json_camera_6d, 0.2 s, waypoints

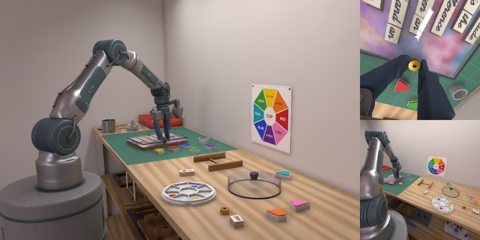R -69 89 1712, 12 97 22, 80 -22 56, 25. Base. Camera 414, -3 -99 -16
{"arm": {"position": [-0.069, 0.089, 1.712], "rotation": [-0.593, -0.110, 0.798, 0.797, -0.223, 0.562], "gripper": 0.025}, "base": [0.000, 0.000, 0.000]}

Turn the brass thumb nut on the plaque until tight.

{"arm": {"position": [-0.069, 0.089, 1.712], "rotation": [-0.506, -0.121, 0.854, 0.853, -0.219, 0.474], "gripper": 0.000}, "base": [0.000, 0.000, 0.000]}
